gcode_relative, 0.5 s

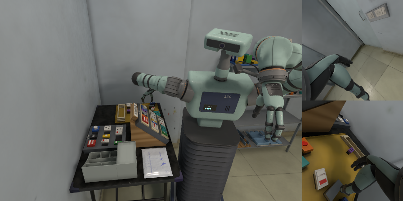R -338 -441 77, 0 0 -100, 32 -95 1, 56, tips 13 5 104, 18 73 105, 3 73 105. L 533 -6 502, 0 0 -100, -100 0 0, 81, tips 13 10 103, 18 -89 104, 3 -90 105. Base. Camera 956 -258 783, -88 -10 -47, -12 99 1

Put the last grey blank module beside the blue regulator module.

T1 G91 G1 X-7.5 Y22.6 Z-36.5 A-0.3 B-0.3 C-7.8 S55.8
T2 G91 G1 X-0.2 Y-0.3 Z-0.2
